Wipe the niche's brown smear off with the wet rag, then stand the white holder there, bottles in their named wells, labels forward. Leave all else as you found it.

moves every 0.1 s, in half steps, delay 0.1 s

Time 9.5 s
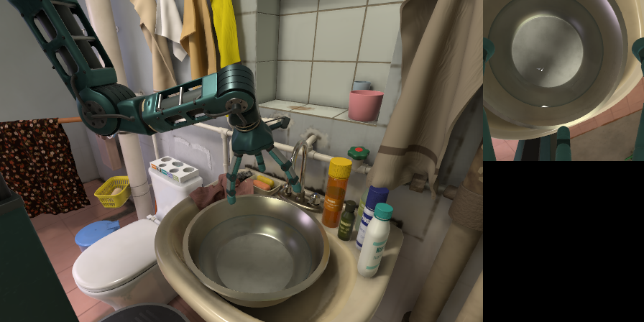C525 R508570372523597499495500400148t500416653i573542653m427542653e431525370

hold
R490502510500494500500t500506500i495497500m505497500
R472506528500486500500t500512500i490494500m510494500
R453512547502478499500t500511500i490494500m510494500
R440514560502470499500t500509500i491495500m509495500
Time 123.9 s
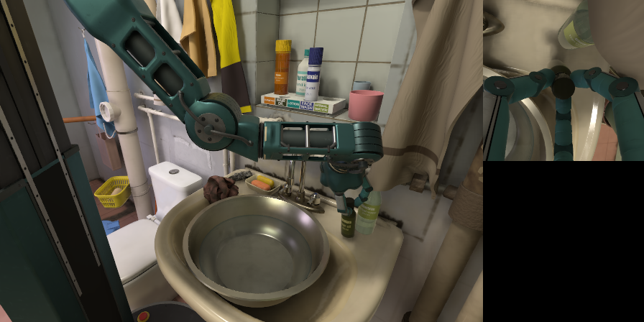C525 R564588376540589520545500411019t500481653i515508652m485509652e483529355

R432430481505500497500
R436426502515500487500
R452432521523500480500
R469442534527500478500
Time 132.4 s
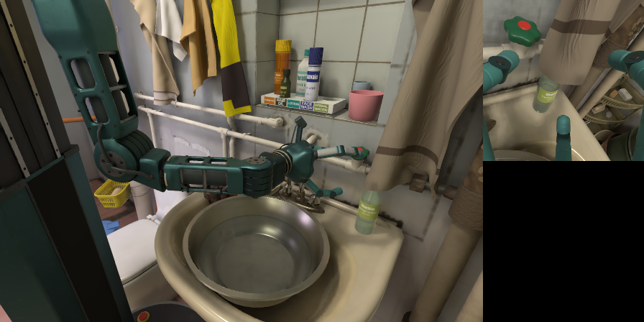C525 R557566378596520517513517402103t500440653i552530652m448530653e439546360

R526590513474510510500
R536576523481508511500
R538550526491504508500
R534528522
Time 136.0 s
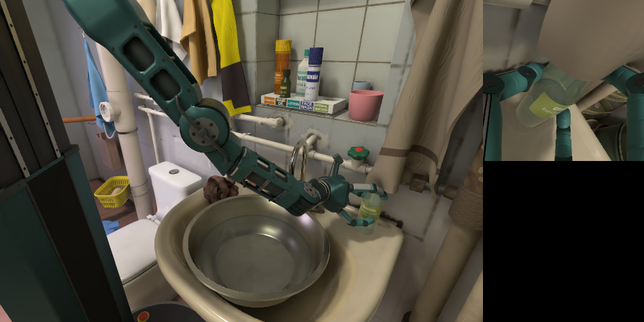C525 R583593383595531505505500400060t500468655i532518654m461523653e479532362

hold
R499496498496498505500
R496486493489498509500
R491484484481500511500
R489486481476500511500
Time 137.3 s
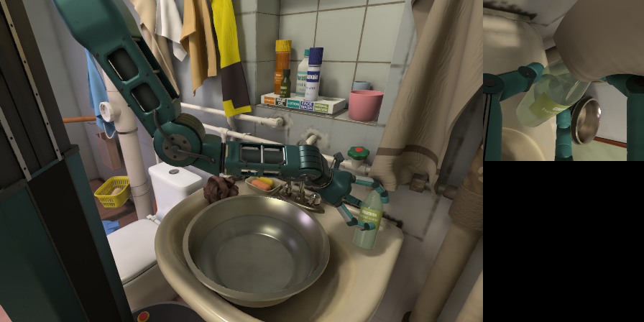C525 R577591373584552486511458410059t500468655i532518654m461523653e466539362

R488506475474500515500
R487506473476500514500
R484506468478500510500
R482506464480500509500
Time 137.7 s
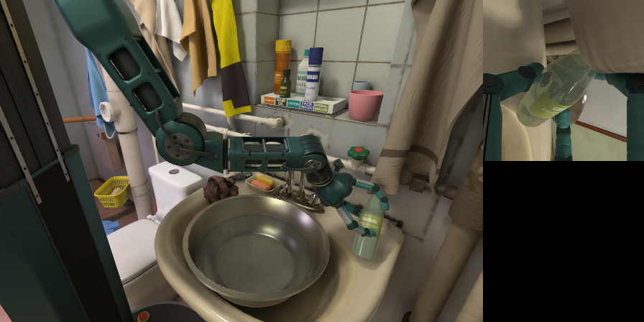C525 R574592367579557476516443419059t500468655i532518654m461523653e467539363

R480508461483500510500
R482506464486500508500
R490504478491502505500
hold
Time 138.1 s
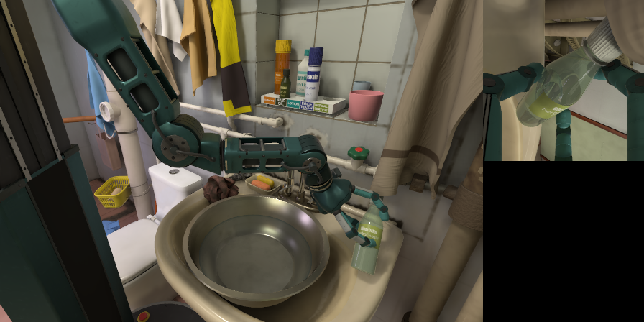C525 R570594359575558469520435426059t500468655i532518654m461523653e465539362

R500498500
hold
hold
R489496476502500499500
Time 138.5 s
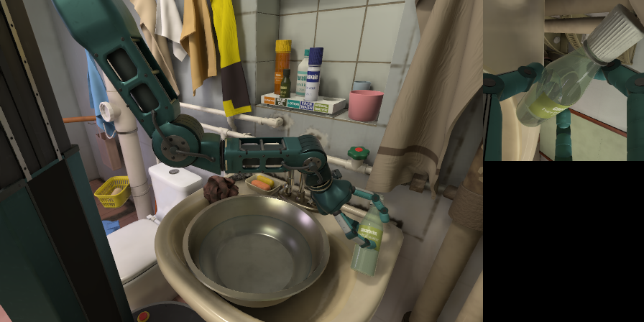C525 R570594359575558468519435426059t500468655i532518654m461523653e465539362

R478494453505500497500
R472492442512500493500
R473488449517500490500
R484486468523500487500
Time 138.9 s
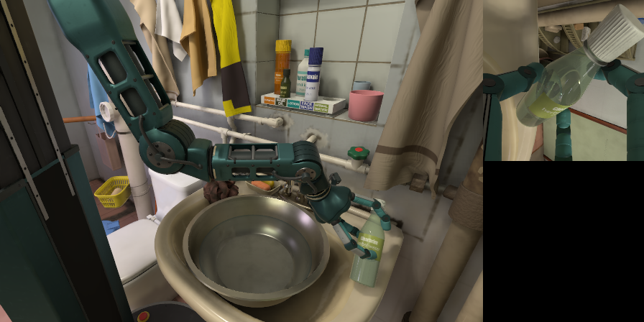C525 R566593350577558472517439422059t500468655i532518654m461523653e460541359

R496486489526500485500
R503488501526500485500
R503488505526500485500
R504490507528500484500
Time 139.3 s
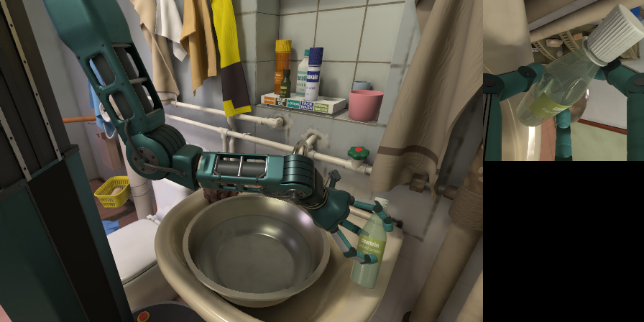C525 R565590348582554483512454412059t500468655i532518654m461523653e456543356

R505492509528500484500
R507496517528500484500
R510498522528500484500
R514502524528500484500
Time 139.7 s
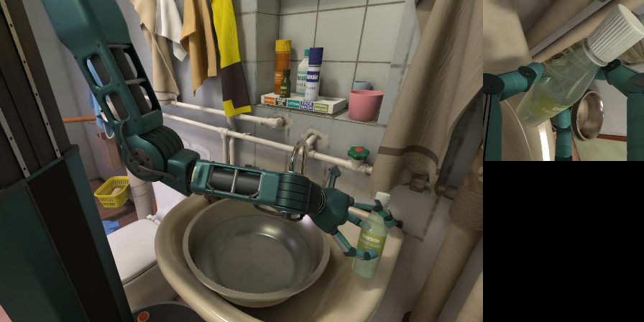C525 R567589351588546493508472404059t500468655i532518654m461523653e455543355

R514504524528500484500
R513504527526500485500
R514502524526500485500
R512502521523500487500
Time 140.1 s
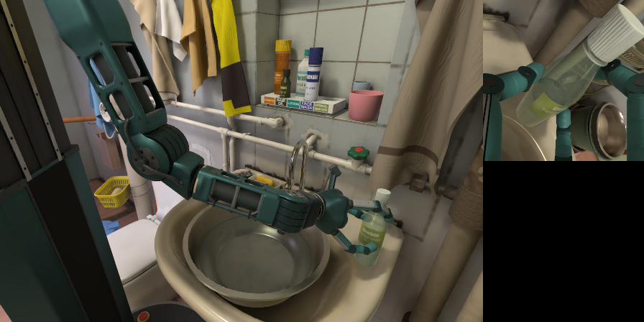C525 R570589357594535502505493400059t500468655i532518654m461523653e458542354

R508502514516500491500
R505500509509498495500
hold
hold
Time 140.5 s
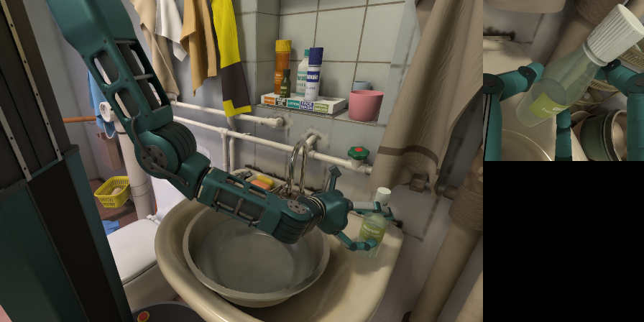C525 R572589359595531505505500400059t500468655i532518654m461523653e461541353

hold
R500502504497500502500
R502508508493498504500
R502516508492498502500
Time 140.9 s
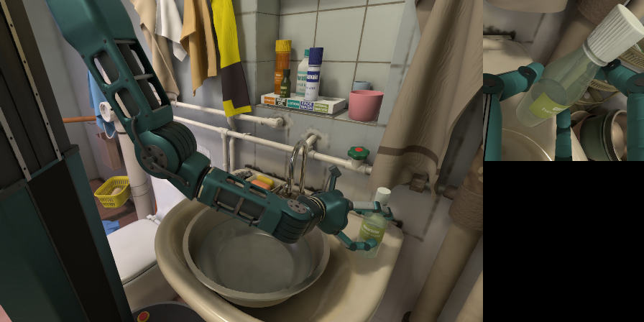C525 R572590360595532505506499400059t500468655i532518654m461523653e461540353

R502518503494498501500
R499512503
hold
R498500501
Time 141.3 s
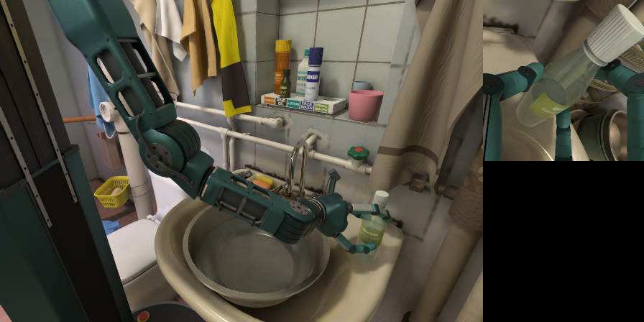C525 R572593361594533505507495400059t500468655i532518654m461523653e463540353

hold
R500500500t500505499i489494497m502499500
Rt500502499i496498499m501500500
Rt500500499i501500500m499500500
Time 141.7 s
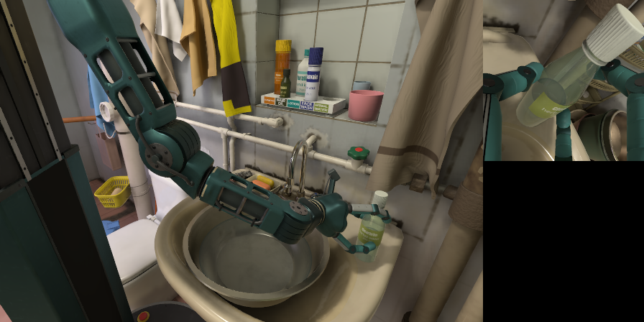C525 R572593361594533505507495400060t500467655i531518654m461523653e463540353

Rt500500499i502501500
Rt500500499i502501500m498501500
Rt500499500i502501500m498501500
Rt500495500i505503500m495503500
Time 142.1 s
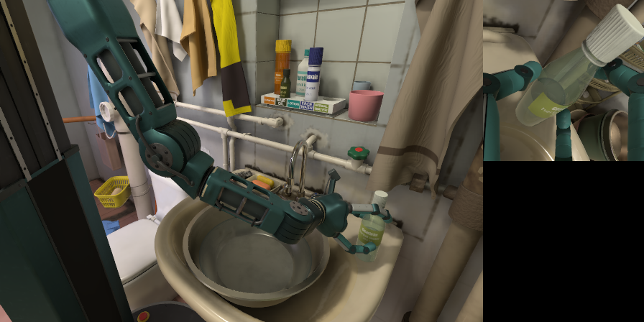C525 R572593361594533505507495400064t500465654i533519654m459524653e463540353

Rt500485498i508505499m491505499
Rt500484498i511506499m487507499
Rt500484498i513507499m486508499
Rt500491500i508505500m491505500
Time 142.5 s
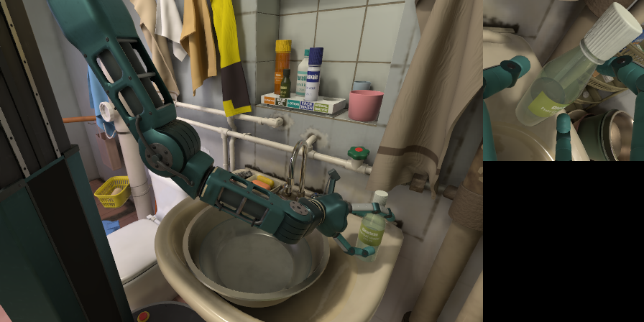C525 R572593361594533505507495400089t500450653i542524653m449530653e463540353

Rt500496500i505503500m497502500
Rm501499500
Rm503498500
Rm504498500
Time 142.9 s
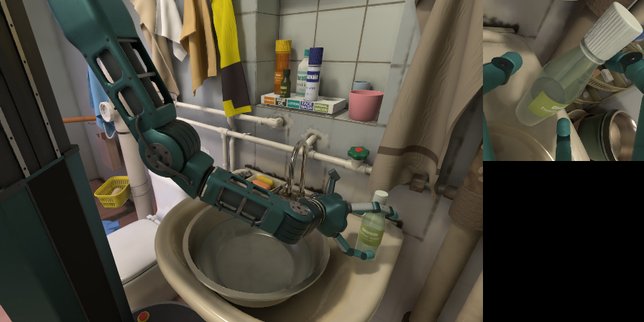C525 R572593361594533505507495400102t500444652i549528653m444533652e463540353

Rm504498500
Rm504498500
Rt500498500m501500500
R484496500t500502500i496498500m504498500
R460492498t500503500m504497500
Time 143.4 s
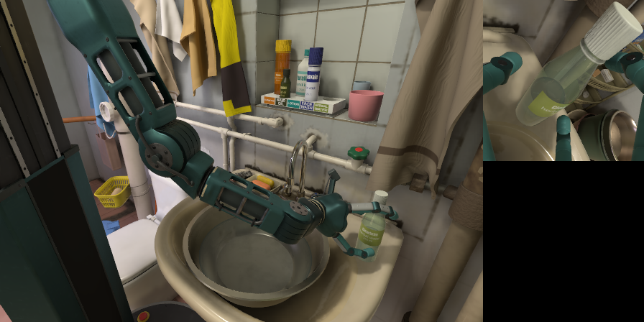C525 R572593361594533505507495400099t500443652i549528653m448530652e463540353

R445474492506496499500
R446448487514490497500t500503500m504497500
R467428482518484499500t500503500i496498499m504498500
R491420480518480503500t500507500i491495499m509495500
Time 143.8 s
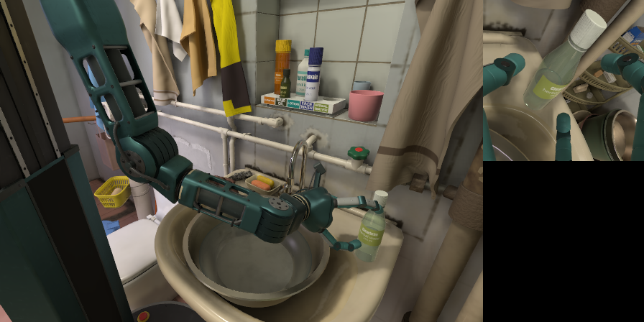C525 R561585359594532512512502401090t500447652i545526653m453527652e452544354

R509428483511478512500t500502500i498499500m502499500
R515446489500478523500t500498500i503502500m499501500
R511462496489480529500t500497500
R510470497485482530500t500498500
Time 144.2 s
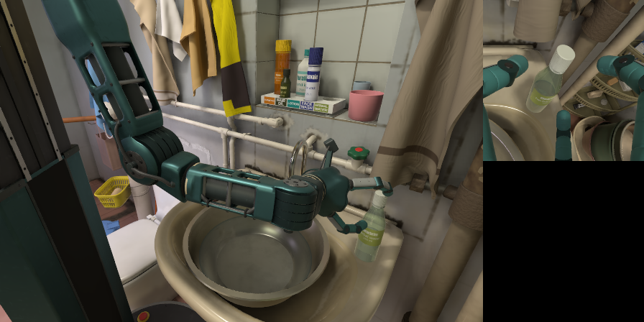C525 R562571356585545528527508404086t500448652i544525652m455526652e458541350

R508474498485482530500
R508478498485484530500
R509480499483484531500
R510484501480484530500
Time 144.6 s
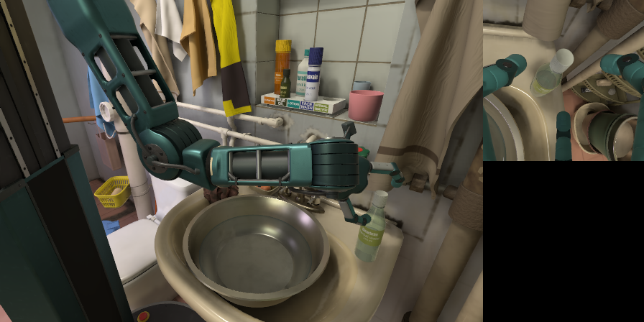C525 R563567356572562531536504407087t500448652i545526652m455526652e466538347

R510484501482486529500
R507486500484488528500
R505486501485488522500
R505490501489490518500
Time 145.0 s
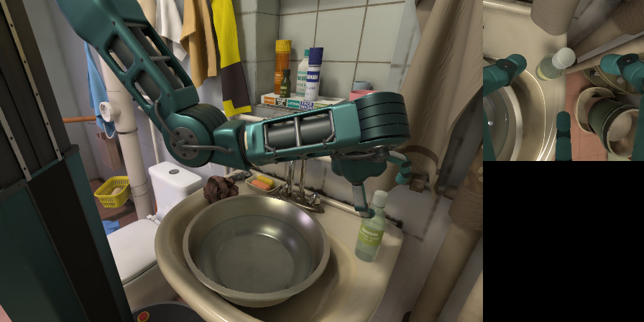C525 R565565356554579528545501411088t500448652i545526652m455526652e478531345

R503494501493494511500
hold
R500500500
hold
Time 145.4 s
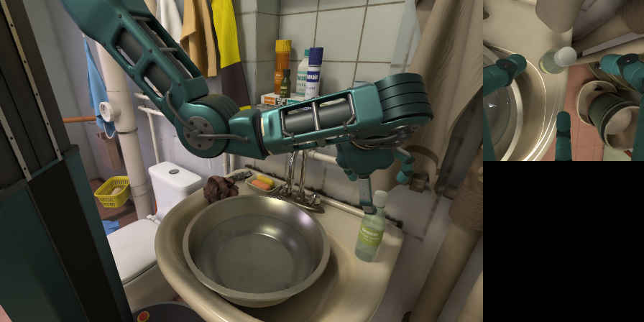C525 R565564356548584526548500412088t500448652i545526652m455526652e484527345

Rt500501500i499500500m501500500
R506510503t500506500i495497500m505497500
R518524511t500512500i490494500m510494500
R525536516t500512500i490494500m510494500
R532542519t500510500i490494500m510494500
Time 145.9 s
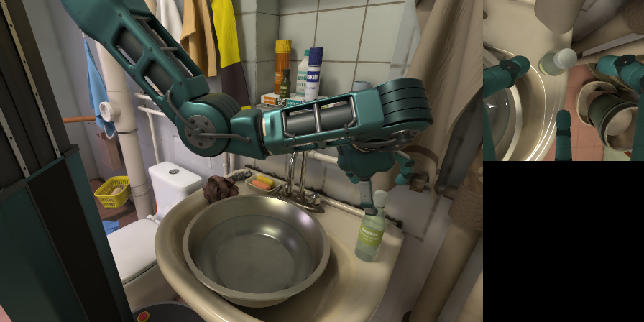C525 R566566357548584526548500412077t500454652i541523652m459524652e485526345

R530540515t500503499i495497499m505497499
R524532514t500502500i499499500m501499500
R515520510t500502500i499499500m502499500
R506508503t500506499i494496499m507496499
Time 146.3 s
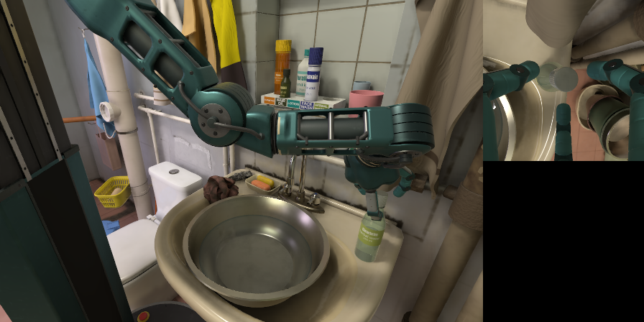C525 R572574360547584526548500413059t500462652i532519652m467519652e490522346

Rt500501500i498499500m502499500
Rt500503499i496498499m504498499
Rt500499501i501501501m499500501
Rt500505501i496498501m504498501
Rt500510501i492495501m509495501
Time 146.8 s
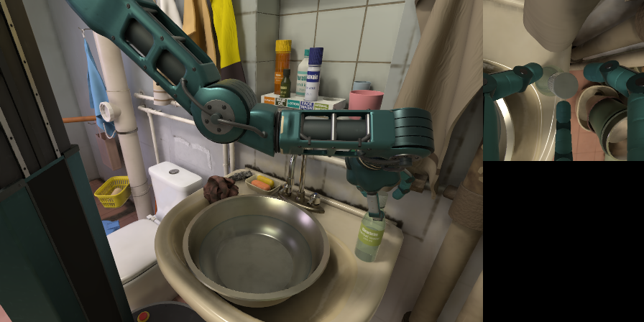C525 R573575361548584526548500412050t500466652i529517652m472516652e490521346

Rt500512500i490494500m510494500
Rt500513500i489494500m511494500
Rt500502499i497499499m503498499
Rt500505498i493496497m507496497
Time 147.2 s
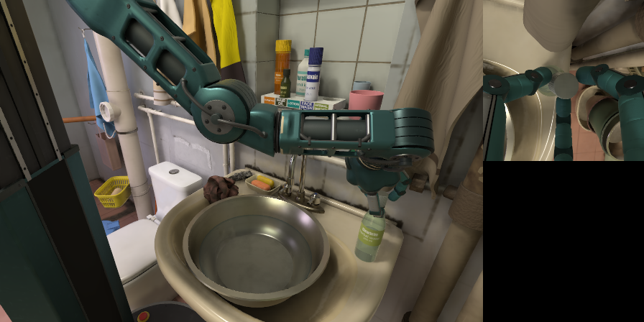C525 R573575361548584526548500412028t500478653i520511653m481511653e490521346

Rt500509496i489494494m512493494
Rt500511495i487493494m514492493
hold
Rm512493494
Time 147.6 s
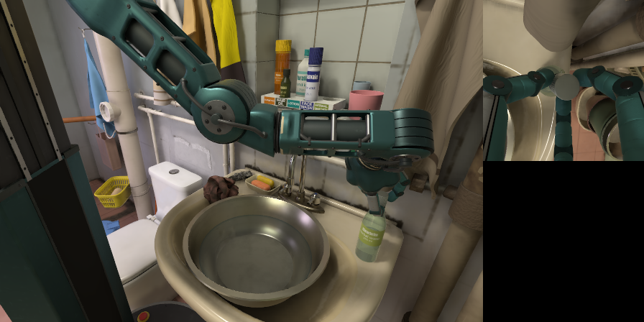C525 R573576361548584526548500412023t500480652i517510651m483510652e490521346

Rt500510496
hold
hold
R493486504
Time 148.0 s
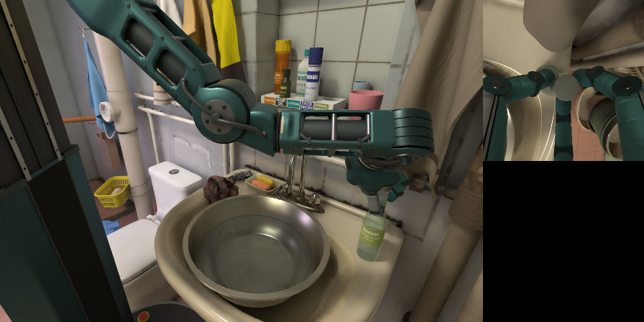C525 R573576361548584526548500412023t500480652i517510651m483510652e490521346

R482468508501500497500
R462452515499502494500
R440444523498502489500i491494496m512492494
R425438534501500486500
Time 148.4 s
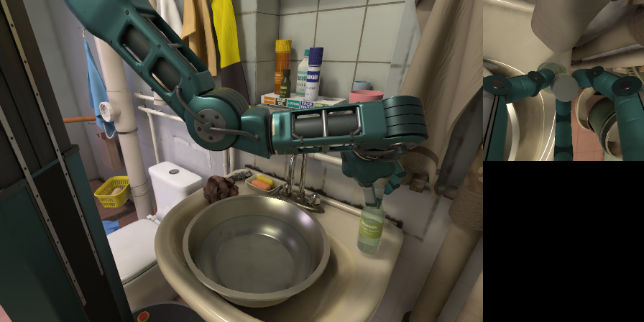C525 R568568363550583525547498412023t500480652i516509651m483510652e481529349

R424430541504500484500
R434424545510500481500i490493495m511492494
R445420548518500478500i490493495m511492494
R451420551523498475500i490493495m511492494
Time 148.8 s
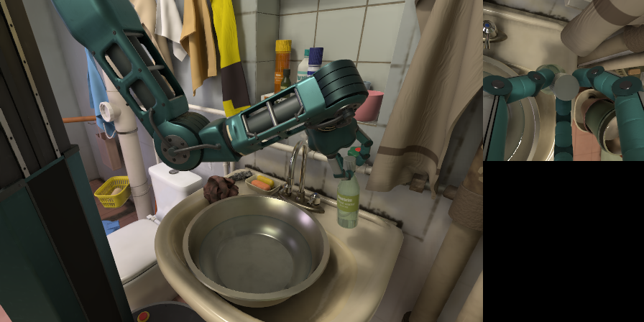C525 R555556370559576527547496412023t500480652i517510652m483510652e470537352

R455418554525498474500i490493495m511492494
R454416556527500475500i490493495m511492494
R454418556527500475500i490493495m511492494
R458418556526498476500i490493495m511491494
